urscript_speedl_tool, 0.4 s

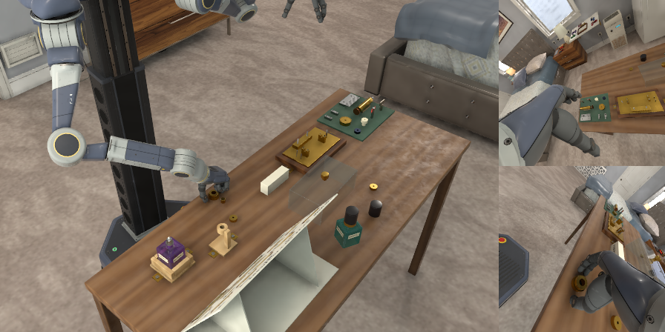R -111 1076 1103, 0 100 0, 68 0 74, 50, tips 15 14 124, 24 79 125, 7 79 125, -10 40 66, -21 39 59. L 175 666 1501, 0 100 0, -97 0 26, 96, tips 15 12 123, 21 -106 124, 4 -106 125, -13 -107 122, -28 -104 102. Base. Camera 1091, 0 66 75, 100 0 0

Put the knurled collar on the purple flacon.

speedl(in_tool([-0.001, 0.000, -0.001, 0.00, 0.00, 0.00]), a=5) # right
rq_move(217) # right
set_thumb([0.000, 0.027, -0.001]) # right
set_index([-0.001, -0.027, 0.000]) # right
set_middle([0.000, -0.028, -0.001]) # right
set_ring([0.000, 0.000, 0.000]) # right
set_little([0.000, 0.000, 0.000]) # right
speedl(in_tool([0.000, 0.000, 0.000, 0.00, 0.00, 0.00]), a=5) # left
rq_move(0) # left
set_thumb([0.000, 0.000, 0.000]) # left
set_index([0.000, 0.000, 0.000]) # left
set_middle([0.000, 0.000, 0.000]) # left
set_ring([0.000, 0.000, 0.000]) # left
set_little([0.000, 0.000, 0.000]) # left
set_base([0.000, 0.000, 0.000])
